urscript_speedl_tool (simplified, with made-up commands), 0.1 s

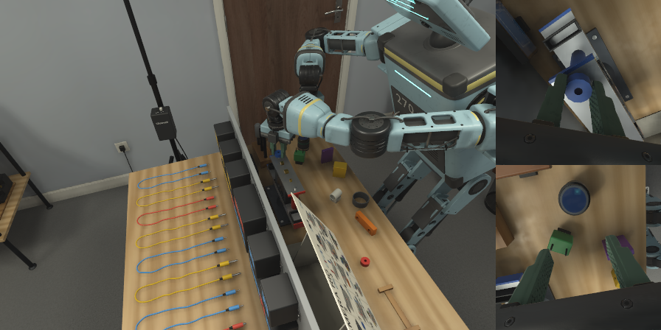R 170 766 1061, 0 100 0, 97 0 24, 60. L 41 753 869, 0 100 0, 86 0 -52, 26. Base. Camera 937, -6 68 73, 100 9 0

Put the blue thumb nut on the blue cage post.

right: speedl(in_tool([0.000, 0.000, 0.000, 0.00, 0.00, 0.00]), a=5)
right: rq_move(117)
left: speedl(in_tool([-0.002, 0.001, 0.010, 0.00, 0.00, 0.00]), a=5)
left: rq_move(254)
set_base([0.000, 0.000, 0.00])
